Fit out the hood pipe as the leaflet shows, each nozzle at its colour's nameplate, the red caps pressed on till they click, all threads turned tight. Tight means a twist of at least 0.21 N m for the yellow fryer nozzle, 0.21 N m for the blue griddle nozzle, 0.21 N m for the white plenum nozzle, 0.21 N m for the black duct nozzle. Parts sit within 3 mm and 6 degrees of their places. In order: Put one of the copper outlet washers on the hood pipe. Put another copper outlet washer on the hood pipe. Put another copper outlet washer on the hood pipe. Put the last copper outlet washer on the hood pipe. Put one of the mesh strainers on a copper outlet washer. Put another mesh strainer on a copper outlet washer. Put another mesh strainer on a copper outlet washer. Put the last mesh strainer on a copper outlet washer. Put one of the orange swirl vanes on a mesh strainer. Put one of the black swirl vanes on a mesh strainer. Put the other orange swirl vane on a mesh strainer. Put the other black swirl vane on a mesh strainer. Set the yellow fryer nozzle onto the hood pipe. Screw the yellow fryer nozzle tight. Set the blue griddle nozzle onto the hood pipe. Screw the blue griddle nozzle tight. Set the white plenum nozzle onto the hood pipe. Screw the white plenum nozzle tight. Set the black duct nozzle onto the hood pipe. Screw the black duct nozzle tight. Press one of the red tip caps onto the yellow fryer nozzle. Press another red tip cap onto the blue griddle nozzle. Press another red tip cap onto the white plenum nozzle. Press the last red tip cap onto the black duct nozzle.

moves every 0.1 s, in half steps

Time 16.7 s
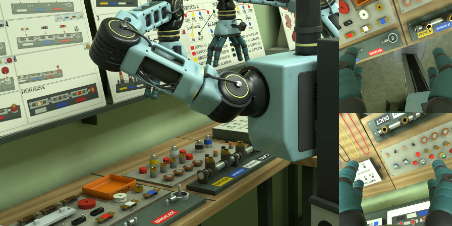C513 R545569716500600500416500446112t519434631i519566631m481566631r481434631e612528680 L498575629500600500584500554112t519566631i519434631m481434631r481566631e470535560

R503500499 L503498499
R503494499 L503494499
R503482499e496484500 L503482499e499482502
R502462496e497466501 L503464499e499464502
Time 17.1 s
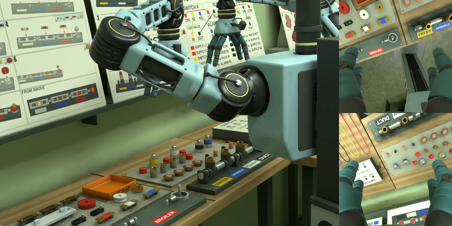C513 R545567716500600500416500446112t519434631i519566631m481566631r481434631e612527680 L498573629500600500584500554112t519566631i519434631m481434631r481566631e470534560

R502446496e496450500 L504446497e501448503
R504434497e494446499 L504434497e501444503
R503436499e494446499 L501436498e501444503
R503438499e494446499 L501438498e501444503
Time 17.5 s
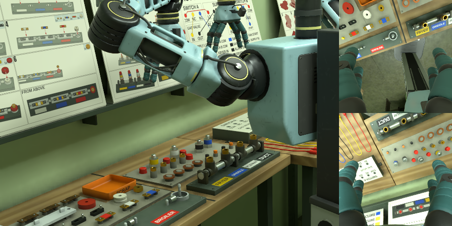C513 R545556716500600500416500446112t519434631i519566631m481566631r481434631e611518680 L498562629500600500584500554112t519566631i519434631m481434631r481566631e470525560

R503446499e496448500 L503444499e501444503
R503452499e499450502 L503452499e499448502
R504466497e503456504 L503466499e497456501
R504482497
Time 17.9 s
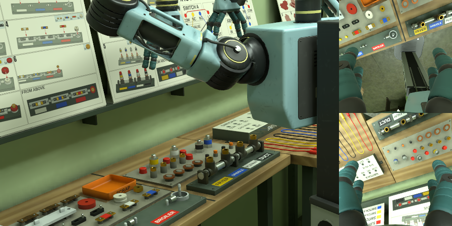C513 R545549716500600500416500446112t519434631i519566631m481566631r481434631e612509680 L498555629500600500584500554112t519566631i519434631m481434631r481566631e470515560

hold
hold
hold
hold
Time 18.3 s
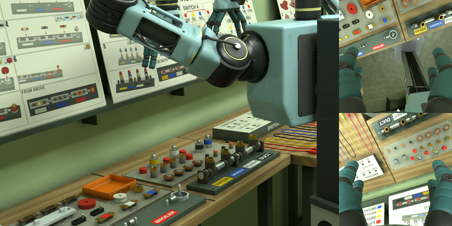C513 R545549716500600500416500446112t519434631i519566631m481566631r481434631e612507680 L498554629500600500584500554112t519566631i519434631m481434631r481566631e470514560

R497500496498496504500
R486508493497490510500
R471518490493482519500e501508507
R454528484490474529500e503510508
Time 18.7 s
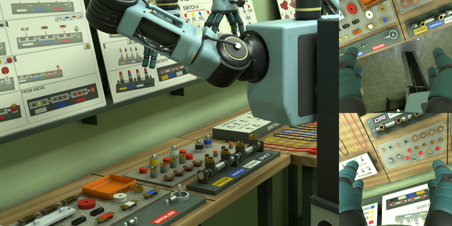C513 R541551715494600497420493441112t519434631i519566631m481566631r481434631e612508681 L498554629500600500584500554112t519566631i519434631m481434631r481566631e470514560

R439532479488468539500e505514512
R425534472487464549500e510518516
R412534466485462562500e514522518
R401526461486462573500e519524520
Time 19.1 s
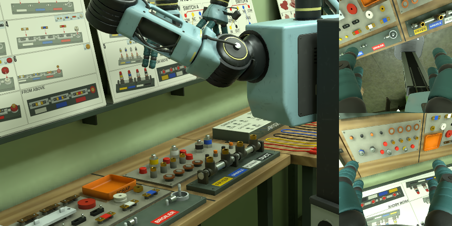C513 R529556711471595487437471428112t519434631i519566631m481566631r481434631e613510683 L498554629500600500584500554112t519566631i519434631m481434631r481566631e470514560

R393514459487468585500e522530524
R391494458486478593500e526536528
R394472461482494600500e532544531
R405444471475516606500e541552534
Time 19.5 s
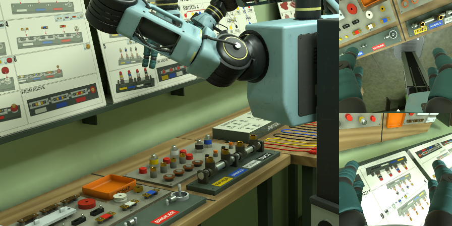C513 R506555702426561471477437426112t519434631i519566631m481566631r481434631e617516687 L498554629500600500584500554112t519566631i519434631m481434631r481566631e470514560

R427422491463538602500e548560535
R457410515449556591500e555568534
R493420537435568568500e560574532
R525448550426572542500
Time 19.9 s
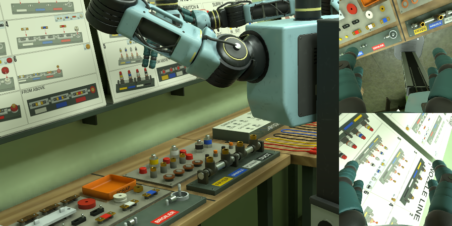C513 R498539705401510491495412454112t519434631i519566631m481566631r481434631e626525692 L498554629500600500584500554112t519566631i519434631m481434631r481566631e470514560

R552490548422568513500e570580521
R574532530422558486500e572576513
R593572497428542460500e573568505
R609600455442522436500e570558499
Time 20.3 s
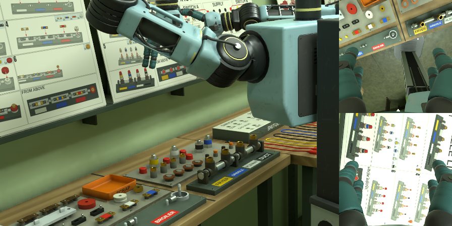C513 R511546710404522518478402501112t519434631i519566631m481566631r481434631e638538695 L499554629500600500584500554112t519566631i519434631m481434631r481566631e470514560

R623608422462500419500e559536493
R633602405482480409500e546520492
R640586406501464407500e530508493
R642570418512454408500e518502495 L501498498
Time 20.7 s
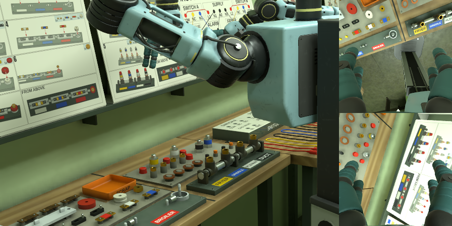C513 R534564695427568506432427504112t519434631i519566631m481566631r481434631e648543693 L499554629500600500584500554112t519566631i519434631m481434631r481566631e470514560

R643550436518450413500e513496497
R640534451520448418500e503494499
R634520463518450427500e498490499
R626508470516452432500e500488500
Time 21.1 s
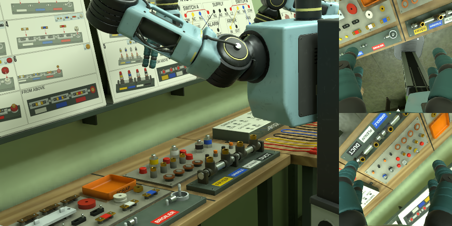C513 R559570687464593499410465473112t519434631i519566631m481566631r481434631e651542692 L499554629500600500584500554112t519566631i519434631m481434631r481566631e470514560

R615498479511456441500e498488499
R600492482509460449500e497494501
R584488488507468459500e496494500
R564490491503474466500e495496502
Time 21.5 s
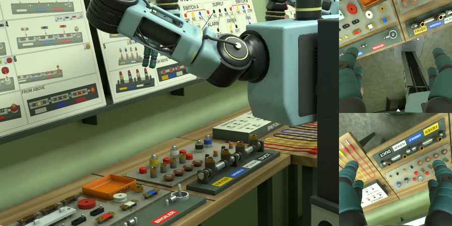C513 R575570684489599499412490453112t519434631i519566631m481566631r481434631e652541692 L499554629500600500584500554112t519566631i519434631m481434631r481566631e470514560

R545490495503482475500e492498503
R524494496e492500503
Re495500502
hold
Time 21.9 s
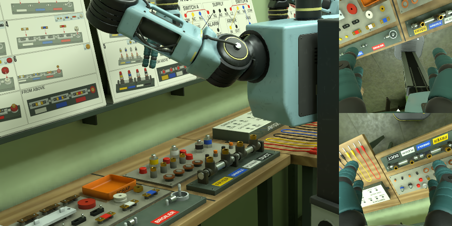C513 R580569683499600500416500446112t519434631i519566631m481566631r481434631e652541692 L499554629500600500584500554112t519566631i519434631m481434631r481566631e470514560

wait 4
R504498497
hold
hold
hold
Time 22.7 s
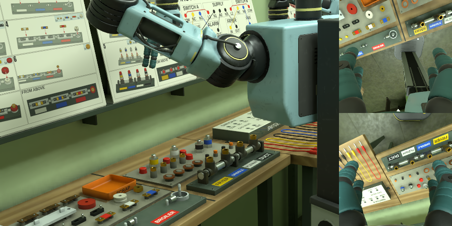C513 R581568683500600500416500446112t519434631i519566631m481566631r481434631e652541692 L499554629500600500584500554112t519566631i519434631m481434631r481566631e470514560

hold
B501499508
B504498523
B507498539
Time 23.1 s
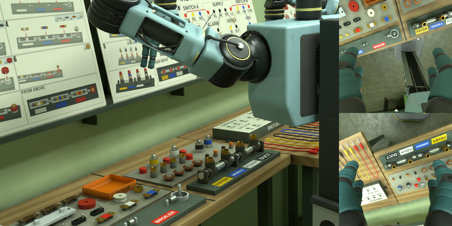C513 R576568684500600500418500443112t519434631i519566631m481566631r481434631e648541695 L497554626500600500582500558112t519566631i519434631m481434631r481566631e471514557

B509497552
B510496562
B511496566
B511496564
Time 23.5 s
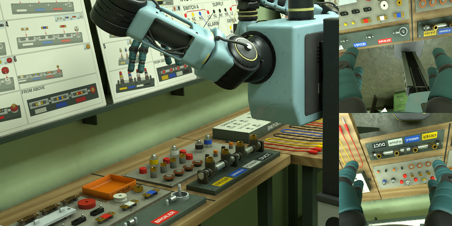C513 R555568684500600500430500428112t519434631i519566631m481566631r481434631e626541708 L488554613500600500570500572112t519566631i519434631m481434631r481566631e476514541

B510496558
B508497547
B505498532
B502499515
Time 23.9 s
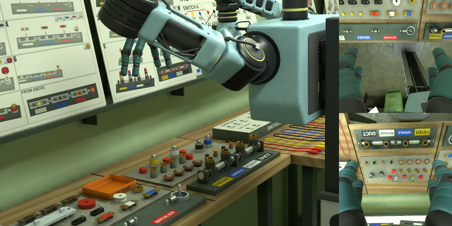C513 R542568682500600500440500420112t519434631i519566631m481566631r481434631e606541715 L484554603500600500560500580112t519566631i519434631m481434631r481566631e482514528

R504498497500500500500
hold
R503500499
hold
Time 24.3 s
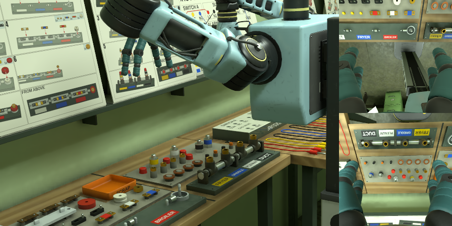C513 R542568682500600500440500420112t519434631i519566631m481566631r481434631e605541715 L485554603500600500560500580112t519566631i519434631m481434631r481566631e482514528

hold
hold
hold
R488514492t500503500i500496500m500496500r500504500e487496498
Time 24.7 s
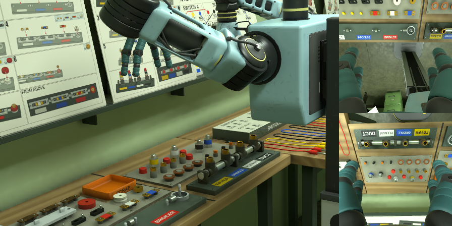C513 R542569682500600500440500420112t519434631i519566631m481566631r481434631e606541715 L484554603500600500560500580112t519566631i519434631m481434631r481566631e482514528

R471528486t500512500i500488500m500488500r500512500e477492498
R458538482t500512500i500488500m500488500r500512500e466494497
R454542480t500511500i500489500m500489500r500511500e460502496
R452544479t500511500i500489500m500489500r500511500
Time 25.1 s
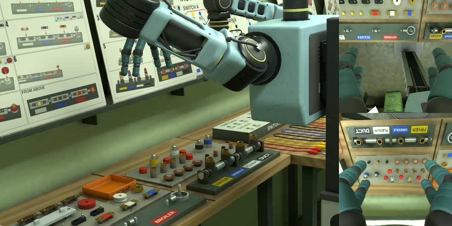C513 R535575680501600500440500420088t519448631i519553631m481553631r481447631e600540715 L484554603500600500560500580112t519566631i519434631m481434631r481566631e482514528

R452544479t500511500i500489500m500489500r500511500
R454544480t500511500i500489500m500489500r500511500
R454544480t500511500i500489500m500489500r500511500
R452544479t500511500i500489500m500489500r500511500
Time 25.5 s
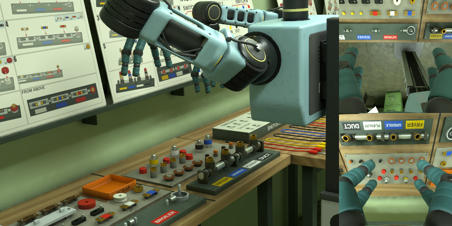C513 R528582677501600500440501420064t519461631i519541632m481541632r481459632e592542714 L484554603500600500560500580112t519566631i519434631m481434631r481566631e482514528

R452544479t500512500i500489500m500489500r500511500
R452544479t500512500i500489500m500489500r500511500
R452544479501498503500t500506500i500488500m500488500r500512500
R454544480t500505499i500494499m500494499r500506499
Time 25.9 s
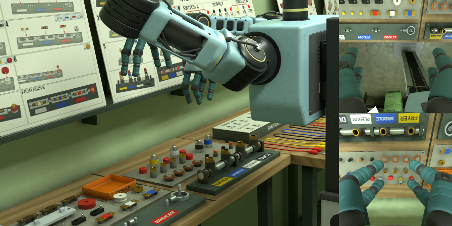C513 R518591673501600500440501420036t519474632i519527632m481527632r481473632e584545712 L484554603500600500560500580112t519566631i519434631m481434631r481566631e482514528

R454544480t500502499
R452544479t500506499i500494498m500494498r500506498
R452544479t500500501i500499500m500499500r500501500
R454544480t500504499i500492498m500492498r500508498
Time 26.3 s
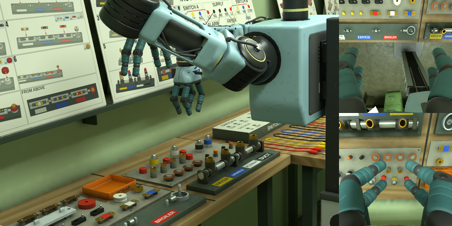C513 R509599670501600500441501420029t519478631i519523630m481523630r481477630e576549708 L484554603500600500560500580112t519566631i519434631m481434631r481566631e482514528

R456546481t500499500i500500501m500500501r500500501
R458548482
R458550482
R462554482
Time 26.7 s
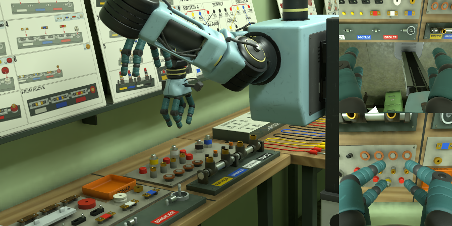C513 R501608667501600500441501420029t519477631i519523631m481523631r481477631e569552704 L484554603500600500560500580112t519566631i519434631m481434631r481566631e482514528

R464554482499498502500
R467556486
R470558488
R476562490
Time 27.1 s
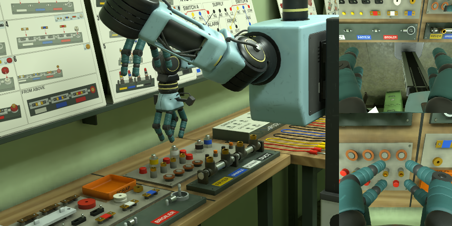C513 R496616664501600500441501419029t519477631i519523631m481523631r481477631e564557699 L484554603500600500560500580112t519566631i519434631m481434631r481566631e482514528

R480564490
R484566492
R487566494
R491562496
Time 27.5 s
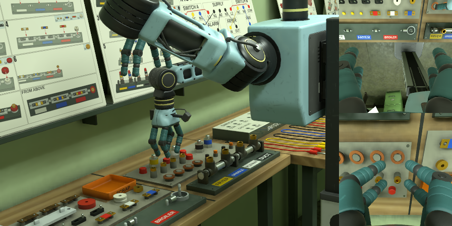C513 R492629663501600500441500419029t519477631i519523631m481523631r481477631e561562695 L484554603500600500560500580112t519566631i519434631m481434631r481566631e482514528

R497556496
R501538498
R503520499
hold
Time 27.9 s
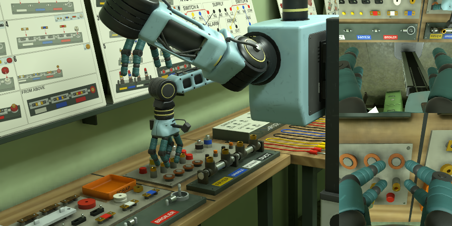C513 R492636663500600500441500419029t519477631i519523631m481523631r481477631e560566693 L484554603500600500560500580112t519566631i519434631m481434631r481566631e482514528

hold
hold
R506520496
R508544493500502500500
R508560493
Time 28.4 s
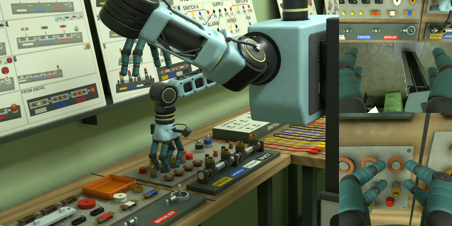C513 R492640662500600500441500419029t519477631i519523631m481523631r481477631e560568693 L484554603500600500560500580112t519566631i519434631m481434631r481566631e482514528

R506558496
R505538498
R503518499
hold
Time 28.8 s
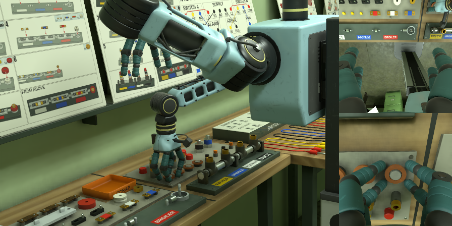C513 R492647661501600500441500420029t519477631i519523631m481523631r481477631e560571691 L484554603500600500560500580112t519566631i519434631m481434631r481566631e482514528

hold
hold
Rt500505500i500495500m500495500r500505500
Rt500510500
Rt500504500i500495500m500495500r500505500
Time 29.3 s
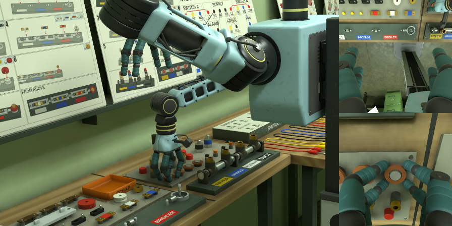C513 R492647661500600500441500420022t519482631i519520631m481520631r481480631e560572691 L484554603500600500560500580112t519566631i519434631m481434631r481566631e482514528

Rt500504500i500495500m500495500r500505500
Rt500503500i500495500m500495500r500505500
Rt500502500i500497499m500497499r500503499
Rt500504498i500493497m500493497r500507497
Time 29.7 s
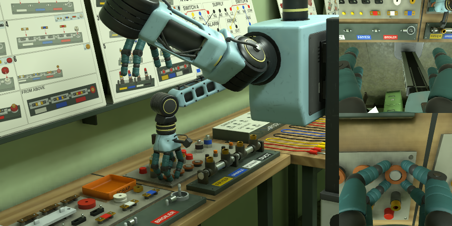C513 R492647661500600500441500420015t519485631i519516631m481516631r481484631e560572691 L484554603500600500560500580112t519566631i519434631m481434631r481566631e482514528

Rt500504498i500492497m500492497r500507497
R502496501i500493497m500493497
R503476499
R504452500m500495498e500472513
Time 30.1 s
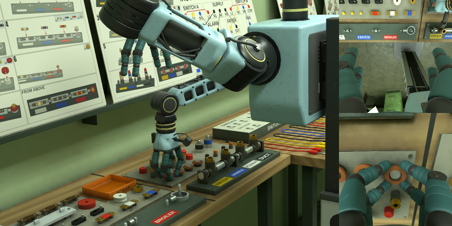C513 R492645661500600500441500419012t519486630i519514630m481514630r481485631e560571691 L484554603500600500560500580112t519566631i519434631m481434631r481566631e482514528

R504424500i500495498
R512406499
R535408493
R567422486
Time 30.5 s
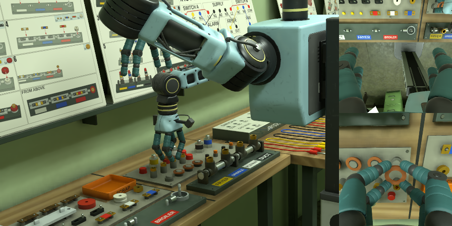C513 R494632661500600500441500420012t519486630i519515630m481514630r481485630e562564695 L484554603500600500560500580112t519566631i519434631m481434631r481566631e482514528

R593448479
R609472478
R613492475
R607504477e553502533
